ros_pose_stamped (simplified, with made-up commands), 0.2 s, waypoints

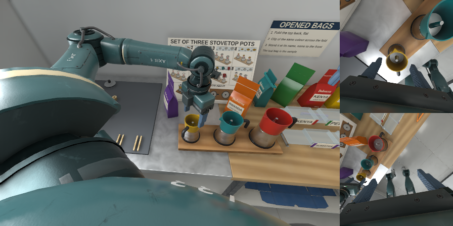R 478 -54 376, 0 0 -100, 0 -100 0, 110. L 399 250 140, 2 0 -100, -28 -96 0, 76. Base. Head 45 47. Camera 86 56 538, 48 48 -73, 71 -71 0
right_pose: {position: {x: 0.4775, y: -0.0545, z: 0.3762}, orientation: {x: 1.000, y: 0.000, z: 0.000, w: 0.000}}
right_gripper: {position: 0.1100}
left_pose: {position: {x: 0.3990, y: 0.2499, z: 0.1397}, orientation: {x: 0.990, y: -0.142, z: 0.008, w: 0.000}}
left_gripper: {position: 0.0758}
base: {forward: 0.0000, left: 0.0000, turn_left: 0.000}
head: {pan: 0.786, tilt: 0.819}

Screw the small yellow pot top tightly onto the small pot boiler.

right_pose: {position: {x: 0.4775, y: -0.0544, z: 0.3762}, orientation: {x: 1.000, y: 0.000, z: 0.000, w: 0.000}}
left_pose: {position: {x: 0.3986, y: 0.2494, z: 0.1386}, orientation: {x: 0.994, y: 0.111, z: 0.008, w: 0.005}}
base: {forward: -0.0001, left: 0.0001, turn_left: 0.000}
